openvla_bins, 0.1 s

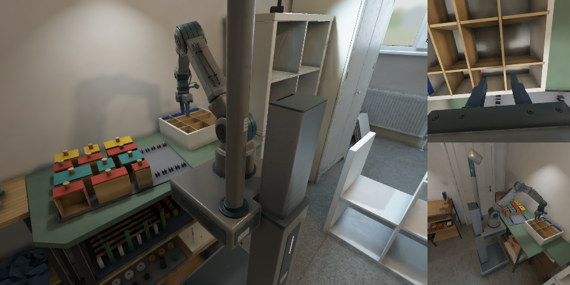R -165 -170 1242, 2 88 48, 64 36 -68, 42. Base. Camera 617, -2 -88 -48

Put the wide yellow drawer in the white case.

110 132 118 129 130 129 96 128 128 128
